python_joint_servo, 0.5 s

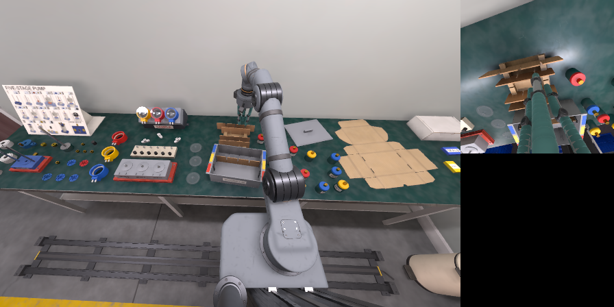R joints -1 -7 56 50 -22 85 -40, 710 93 120, 2 4 -100, 40 -92 -3, 30. Torso joints 740. Base. Head 0 54. Camera 12 169 764, 58 0 -81, 0 -100 0
arm.servo_j([-0.026, -0.128, 0.980, 0.879, -0.388, 1.485, -0.702])
arm.gripper.move(0.030)
torso.move(0.740)
base.move(0.000, 0.000, 0.000)
head.move(0.000, 0.950)

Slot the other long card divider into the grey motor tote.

arm.servo_j([-0.058, -0.079, 1.151, 0.614, -0.429, 1.586, -0.755])
arm.gripper.move(0.031)
head.move(-0.002, 0.950)
